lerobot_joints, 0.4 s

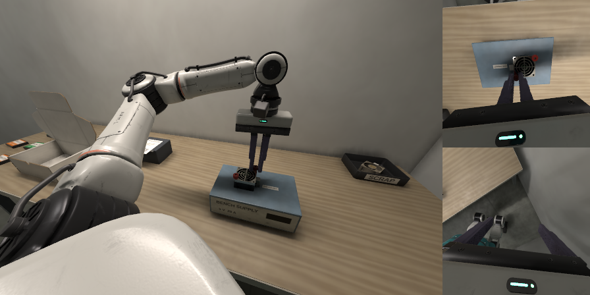R joints -15 142 39 82 -41 105 -155, 396 -315 306, 0 0 -100, 0 -100 0, 128. L joints 124 60 -104 106 111 -101 -91, 412 301 129, 0 0 -100, -68 73 0, 14. Torso joints 207. Base. Head 54 30. Camera 122 73 401, 50 70 -50, 81 -58 0
{"right_j1.pos": -15.4, "right_j2.pos": 142.1, "right_j3.pos": 38.5, "right_j4.pos": 82.2, "right_j5.pos": -40.6, "right_j6.pos": 105.3, "right_j7.pos": -155.3, "right_grip.pos": 100, "left_j1.pos": 124.4, "left_j2.pos": 59.9, "left_j3.pos": -104.0, "left_j4.pos": 106.1, "left_j5.pos": 110.8, "left_j6.pos": -100.6, "left_j7.pos": -91.2, "left_grip.pos": 11, "t1.pos": 207.2, "forward.pos": 0.0, "left.pos": 0.0, "turn_left.pos": 0.0, "pan.pos": 54.5, "tilt.pos": 30.2}

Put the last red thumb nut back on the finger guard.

{"right_j1.pos": -15.5, "right_j2.pos": 142.3, "right_j3.pos": 38.6, "right_j4.pos": 81.8, "right_j5.pos": -40.6, "right_j6.pos": 105.5, "right_j7.pos": -155.4, "right_grip.pos": 100, "left_j1.pos": 121.0, "left_j2.pos": 60.2, "left_j3.pos": -99.7, "left_j4.pos": 106.2, "left_j5.pos": 109.3, "left_j6.pos": -102.2, "left_j7.pos": -139.5, "left_grip.pos": 0, "t1.pos": 206.2, "forward.pos": 0.1, "left.pos": -0.1, "turn_left.pos": 0.0, "pan.pos": 54.5, "tilt.pos": 30.2}
